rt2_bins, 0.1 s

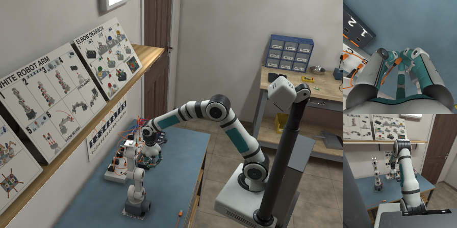R 599 112 138, -7 -6 -100, -27 96 -4, 14, tips 0 -13 145, 13 -4 144, 8 11 144, -7 17 146, -14 -9 146. Base. Camera -153 1164 1289, 44 -72 -53, -84 -55 5

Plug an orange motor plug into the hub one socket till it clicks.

0 136 122 134 136 117 123 255 128 128 128 128 128 128 128 128 128 128 128 128 128 128 128 128 128 128
